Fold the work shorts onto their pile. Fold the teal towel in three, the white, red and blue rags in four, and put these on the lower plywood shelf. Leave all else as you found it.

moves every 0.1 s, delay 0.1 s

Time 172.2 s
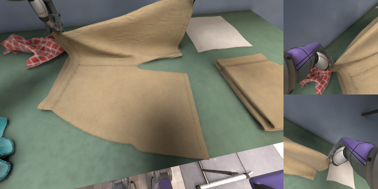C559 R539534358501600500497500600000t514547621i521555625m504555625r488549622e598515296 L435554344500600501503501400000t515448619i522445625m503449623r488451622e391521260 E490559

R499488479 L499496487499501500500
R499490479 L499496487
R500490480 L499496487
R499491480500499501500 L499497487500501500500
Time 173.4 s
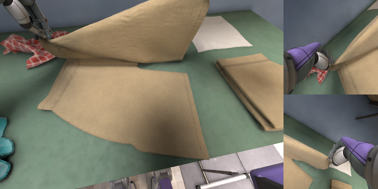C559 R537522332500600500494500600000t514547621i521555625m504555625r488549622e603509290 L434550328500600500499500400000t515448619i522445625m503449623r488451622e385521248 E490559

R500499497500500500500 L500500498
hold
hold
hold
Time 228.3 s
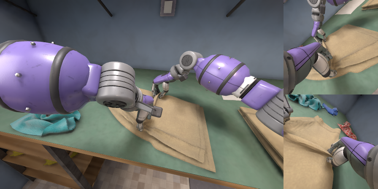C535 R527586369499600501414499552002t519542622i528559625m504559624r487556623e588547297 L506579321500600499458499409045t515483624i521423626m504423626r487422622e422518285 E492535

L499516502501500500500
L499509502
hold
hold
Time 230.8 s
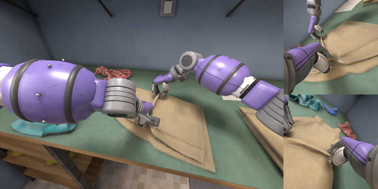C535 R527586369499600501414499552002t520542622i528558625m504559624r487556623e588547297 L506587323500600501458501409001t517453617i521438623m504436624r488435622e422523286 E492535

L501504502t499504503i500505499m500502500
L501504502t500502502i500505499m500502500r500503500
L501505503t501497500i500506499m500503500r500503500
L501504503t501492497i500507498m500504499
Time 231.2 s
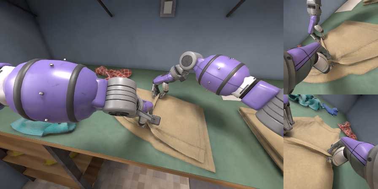C535 R527586369499600501414499552002t520542622i528558625m504559624r487556623e588547297 L507587324500600501458501409003t516458620i521441623m504438624r488439622e423524287 E492535

L501504503t503481491i499513495m500507498
L502504503t503477488i499515494m500508497r500502499
L502504503t504475487i499517493m500508497
L501504503t504474486i499518492m501508497
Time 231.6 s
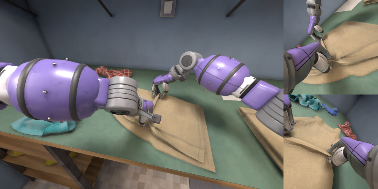C535 R527586369499600501414499552002t520542622i528558625m504559624r487556623e588547297 L507587325500600501458501409000t515455620i520442624m504441623r488442621e424524287 E492535

L501504503t505474486i499519492m501508497r500502500
L501505503i500520492m501508497
L501504503t506474485m501509496r500502500
L501504503t506473485i502521491r500502500
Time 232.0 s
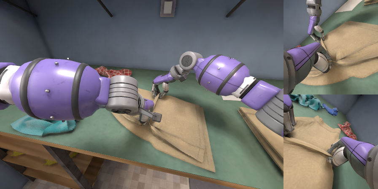C535 R527586369499600501414499552002t520542622i528558625m504559624r487556623e588547297 L507586326500600501458501409000t514455620i519442624m504441624r488443621e424524287 E492535

Lm500510496
L501505502
Lt507472484
L499504502i503522491r500501500
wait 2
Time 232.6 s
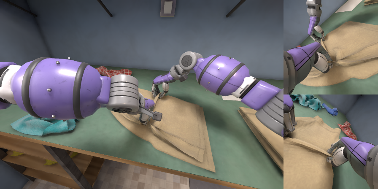C535 R527586369499600501414499552002t520542622i528558625m504559624r487556623e588547297 L508586326500600501457501410000t513456621i517442625m503443624r488445622e424524287 E492535

Lt507471484m501510496r500501500
hold
Lt507470483i502522490r500501500
Li502523490m501510495r500502500
Lt506470483m501511495
hold
Lt505469483
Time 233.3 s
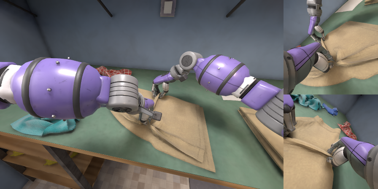C535 R527586369499600501414499552002t520542622i528558625m504559624r487556623e588547297 L508586327500600501458501409000t515456621i523444625m503442625r488447622e424524287 E492535

L500504500t504476488i497518492m501509496r500501500
L500502499t503482492i497514494m501507497
L499501499t503485494i498512495m501507497r500500499
L499500498t502495499i500507498m501504499r500498500
L499499498499499500500t501509502i500497500m501497500r500491500
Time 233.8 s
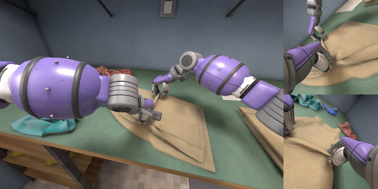C535 R527586369499600501414499552002t520542622i528558625m504559624r487556623e588547297 L507586326500600501458501409000t514455622i521443625m504442625r488447621e424523287 E492535

L499497498t501511503m500498500r500493500
L498496498500500500500t501515503i500494500m500495500r500492500
L498495498501500500500t500512502r500496500
L499494498502500499500t500507500i500495500m500495500r500495500
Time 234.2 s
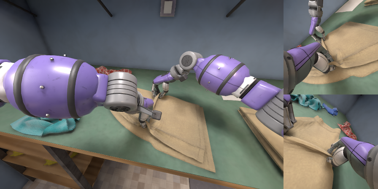C535 R527586369499600501414499552002t520542622i528558625m504559624r487556623e588547297 L507584325500600500458501409018t515470625i521438625m504437625r488438622e423522286 E492535

L499493498i500496500
L499493497501500499500t500502499i500496500m500496500r500495500
L499494497502500499500t500503500i500496500m500496500r500495500
L498496497503500499500t500504500i500495500m500495500r500494500
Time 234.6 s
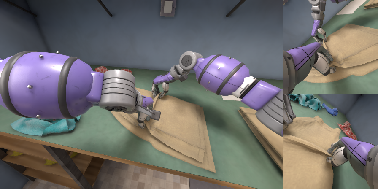C535 R527586369499600501414499552002t520542622i528558625m504559624r487556623e588547297 L506581323502600503458503409025t515473624i521433625m504433625r488433622e422522286 E492535

L498499497504500498500t500505500i500495500m500495500r500495500
L499502497506500497500t500505500i500495500m500495500r500496500
L499504496508500497500t500504500i500495500m500495500r500496500
L499504497506500497500t500505500i500496500m500496500r500496500e496506498
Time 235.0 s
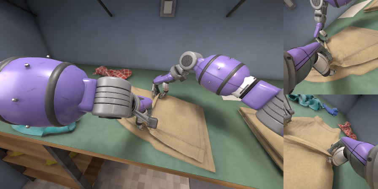C535 R527586369499600501414499552002t520542622i528558625m504559624r487556623e588547297 L506581322506599512459513410038t515479624i521427625m504426625r488426622e418524284 E492535

L500504499503500498500t500507500i500493500m500493500r500493500e498502499
L500505500
L500505500t500504500
L500505500
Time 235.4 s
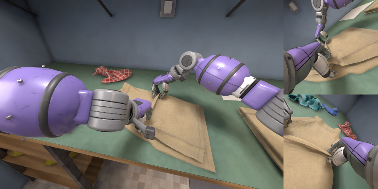C535 R527586369499600501414499552002t520542622i528558625m504559624r487556623e588547297 L505583322507599515459517410051t515486624i521420625m504420625r488420622e417525284 E492535

L500505500
L500506501
L500506501
L501505500
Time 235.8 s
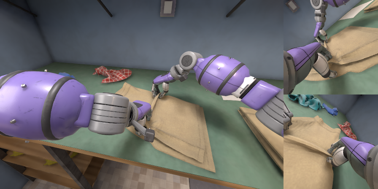C535 R527586369499600501414499552002t520542622i528558625m504559624r487556623e588547297 L505585322507599515459517410052t515486624i521420625m504419625r488420622e417526284 E492535

L501502500
hold
Lt501501500
hold
L500502501
L500502501501500500500
L500503500t502501501
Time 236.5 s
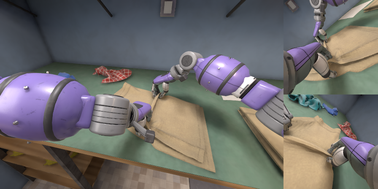C535 R527586369499600501414499552002t520542622i528558625m504559624r487556623e588547297 L506585322507599515459517410052t514486624i521420625m504419625r488420622e418527284 E492535

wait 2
Lt502502500
hold
L500503501
hold
Lt502502500
hold
Lt502502500
Li500501500m500501500r500501500
L501503501t501495500i500503500m500502500r500505500
L501503502t501484498i500509499m500505499
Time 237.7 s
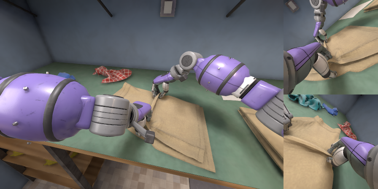C535 R527586369499600501414499552002t520542622i528558625m504559624r487556623e588547297 L506585322507599515459517410052t515486624i521420625m504420625r488420622e418527284 E492535

L501504503t503470494i499516498m500509498r500505500
L501503504t504460487i499522495m500513497r500504500
L501501503t503469488i499519495m500513497r500506500
L501501503t501488496i500511497m500509499r500508500
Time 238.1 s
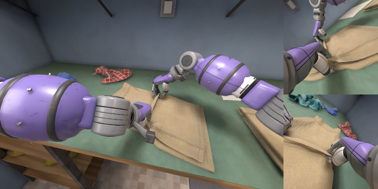C535 R527586369499600501414499552002t520542622i528558625m504559624r487556623e588547297 L506586323507599515459517410006t517455617i520437623m504431623r488426622e418528285 E492535

L501502503t500497500i500507499m500505500r500506500
L501503503t499507504i500501501m500501501r500502500
L501503503t498518506i501494502m500497502r500498500
L501504503t498518506i501495502m500499502r500499500
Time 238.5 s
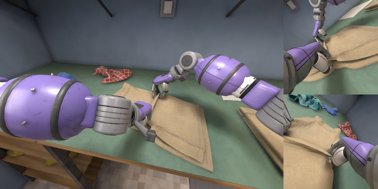C535 R527586369499600501414499552002t520542622i528558625m504559624r487556623e588547297 L506587324507598516459518411004t517455618i520438624m504435624r488433622e419528285 E492535

L501504503t498518505i501495502m500498502
L501503502t498515503i500497501
L500504502t498516503i500497500m501499500
Lt498516503i500498500
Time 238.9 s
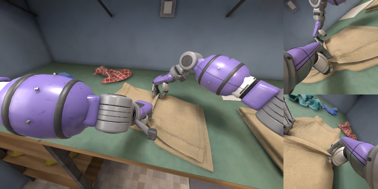C535 R527586369499600501414499552002t520542622i528558625m504559624r487556623e588547297 L507586325508598516459518411019t516467623i521433626m504433626r488432622e419528285 E492535

Lt498516503i500500499
Lt498516502i500501500m500499500
Lt498516502
L499506499t499513502i500499500m500501500r500501500
Lt500504501i500501500m500501500r500504500
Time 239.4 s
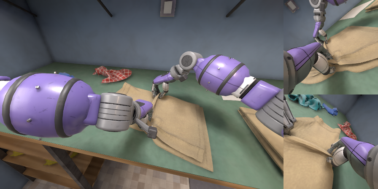C535 R527586369499600501414499552002t520542622i528558625m504559624r487556623e588547297 L507586325508598516459518411024t515471624i521432625m504432625r488432622e419528286 E492535

L500506500t501492498i500506499m500504499r500506500
L500506501t502478492i499514496m500507497
L500505503t504466484i499521492m500511495
L501503504t504468484i499519493m500510496r500502500
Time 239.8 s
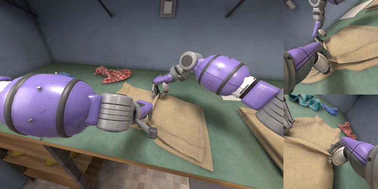C535 R527586369499600501414499552002t520542622i528558625m504559624r487556623e588547297 L507587325507599515459517410005t516459620i521441623m504438623r488438622e420528286 E492535

L501502503r500502500
L501502503m500508497
L502503504t504473485i499518493m500510497r500503500
L502504504t504472485i499519492r500503500
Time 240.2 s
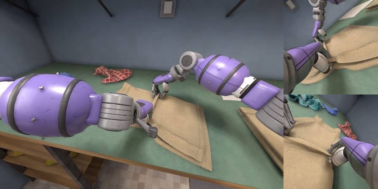C535 R527586369499600501414499552002t520542622i528558625m504559624r487556623e588547297 L508587326507598516459517411003t516458620i520441624m504439623r488439622e420528286 E492535

L501504504m501510497r500503500
L501503504t505471484i501519492m501510497r500503500
Lt505470484i502520492
Lm501510496
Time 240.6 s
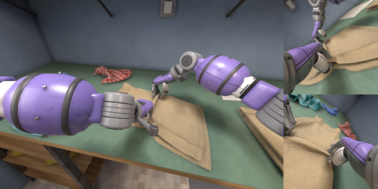C535 R527586369499600501414499552002t520542622i528558625m504559624r487556623e588547297 L508587327507598516459518411002t517458621i522441624m504441624r488443622e421529286 E492535

Lt504469483i497520491m501511495r500502500
Lm500512495
Li496521491
hold
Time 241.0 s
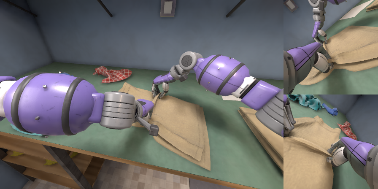C535 R527586369499600501414499552002t520542622i528558625m504559624r487556623e588547297 L508587327508598516459518411002t514458621i516441624m503442624r487444622e421529286 E492535

L499504502t506469483r500501499
Lt506468482i503522490r500502499
Lm502511495
Lt505468482i500523490
Li493520491m501511495r500501500
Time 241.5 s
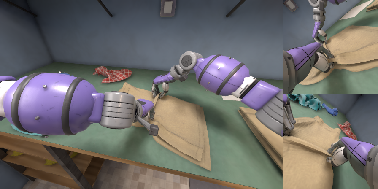C535 R527586369499600501414499552002t520542622i528558625m504559624r487556623e588547297 L508587327507598516459518411000t517457621i528444624m504442624r487446621e421529286 E492535

R501506499 L500503501
R501502499 L499499501498500501500i497523489m500511495
R501497499 L499494501497501502500
R501492500i491479491 L499489500497501502500
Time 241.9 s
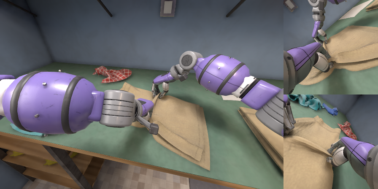C535 R527586369499600500414499552002t520542622i529559625m504559625r487556623e588547297 L508586327507599514458516410000t515456621i518440625m503444624r487447621e421528286 E492535

R501487500m501488495 L499485499497501502500t505469482i501525489r500501500
R500484500t501533481 L498483498496501502500
R499482500m500487495 L499482498495501502500
R499482500r501497499 L499482498495502502500t504469482e501483498
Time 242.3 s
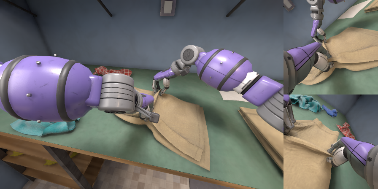C535 R527580369500600500414500552002t519542622i529558625m504559625r487556623e587544297 L507579326504600508456509410000t517455621i522440626m503444624r487447621e421522285 E492535

R500482500i491479490m500487494 L499481498496502502500m502511495e501482496
R500483500t502534480 L499483498496501502500r500501500
R500486500i493477490 L499485498496501502500i497526488
R500485501t503534481i497475489 L499486499497501501500
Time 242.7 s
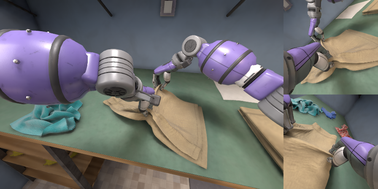C535 R527573369500600500414500552001t517543622i522560625m503558625r488554622e587542298 L507572325501600502454503411000t517455622i522440626m503444625r487448622e421516284 E492535

R501489501t503533481 L499489498497501501500t503469481m501512495
R501493501
Rt503533480m502488494r500499500 L500498499r500501500
Lt503468481m502512494
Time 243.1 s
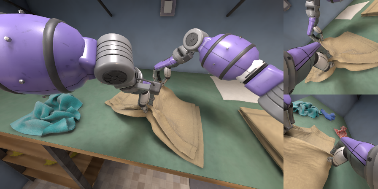C535 R527569369500600500414500551001t518543622i518561626m503557625r488553622e586540298 L507568324500600499453499412000t518455622i523440626m503444625r487448622e422513283 E492535

hold
Lr500501500
Li496527488
hold
Li496527488
Lt503468480
R501498500 L500499499m501513494
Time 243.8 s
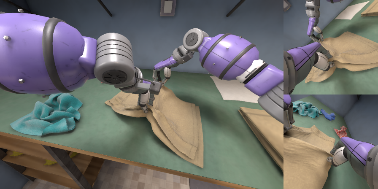C535 R527569369500600500414500551001t518543622i518561626m505557625r488552622e586539298 L507568324500600499453500412000t518455622i523440626m504444625r487449622e422513283 E492535

R501492500 L500494499500500501500
R501487500501501501500 L500489499501501502500r500501500
R501486500e502491499 L500487499i496527487
R501486500501501501500 L500487499
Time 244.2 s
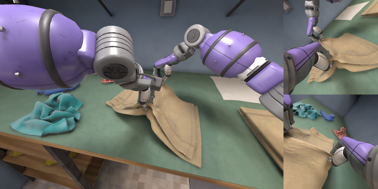C535 R527565368499600500414499552001t518543622i518561626m505557625r488552622e586538298 L507565324498600500452500412000t518455622i523440626m504444626r487449622e422512283 E492535

R501485500501501501500 L500486500501500501500
R501485500501501501500 L500486500501501502500
R501483500502501502500 L501484500501501502500
R500483500 L500484500e503489497
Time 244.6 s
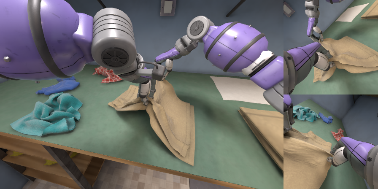C535 R527559368497600502415497553001t518543622i518561626m505557625r488552622e587535298 L506559325497600502452500412000t518455622i524440626m504444626r487449622e423509282 E492535

R500482500501501501500 L500483500501501502500
R500481500501501501500 L500482500
R501481500501501502500 L500482500501501502500
R501480500501501502500 L499481501501501502500
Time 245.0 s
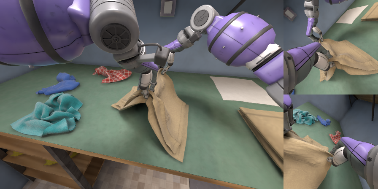C535 R527552368495600503416494553001t518543622i518561626m505557625r488552622e587533298 L507552325495600503451500413000t518455622i524440626m504444626r487449622e424505281 E492535

R500479500502502502500 L500480501502501502500
R500478500502503502500 L499479501502502502500e501497499
R501477499502504503500 L498477501502503503500e501499500
R501477499503505504500 L497477502503504504500e501499500
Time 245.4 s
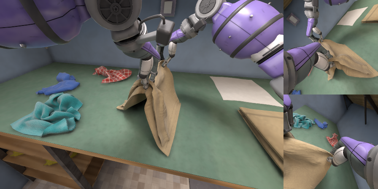C535 R527542368491599506418489556001t518543622i518561626m505557625r488552622e587529298 L506542326491599506448501415000t518455622i524440626m504444626r487449622e425502280 E492535

R501476499503505504500 L496476502503504504500e502500501
R500477499503504504500i502473488 L494477503503504504500e500500500
R500477500503504504500 L493478504503504504500
R500479500503505504500 L492479504503505504500
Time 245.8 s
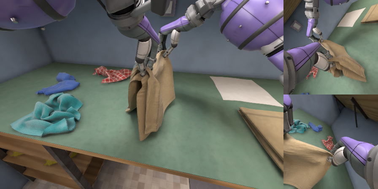C535 R527532368486598512423482561001t518544622i519561626m505558625r488552622e588526297 L503532327486598512443501418000t518455622i524440626m504444626r487449622e426501280 E492535

R501482499503505503500 L492481504503504504500
R501484499503505503500 L492483505503504503500
R500486500503505504500 L492486505503504503500e499503501
R498488500503504504500e504495497 L490488506502504504500e499507503
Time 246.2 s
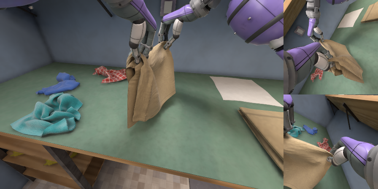C535 R527525368483597516428476565001t518544622i519561626m505558625r488552622e590524296 L500526329482597516438502421000t518455622i524440626m504445626r487449622e425500279 E492535

R497489501503504503500 L489489507502505504500
R496489502502505503500 L489489507502505503500
R494491502502504503500 L488491507502504503500
R493492502502504503500 L488492507502504503500
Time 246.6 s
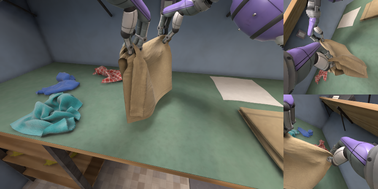C535 R525520369479595522434470569001t518544622i519561626m505558625r488552622e590522295 L495520333478595521432501426000t519455622i524440626m504445626r487449622e424501279 E492535

R493493503502504503500 L488493507502504503500
R493494503502504503500 L488493507502503503500
R493495503502503502500 L488495508502503502500
R493495503502503502500 L488496508502503502500
